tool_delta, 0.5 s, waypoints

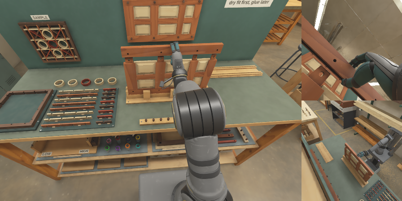R 101 321 596, -8 8 99, -1 -100 8, 39, tips 13 13 105, 20 64 105, 6 64 105. Base. Head -5 48. Camera 1493, 0 74 67, 100 0 0

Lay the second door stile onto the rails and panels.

R500497502500500500486t501520496i499490498m500490497 B500500500 E499500
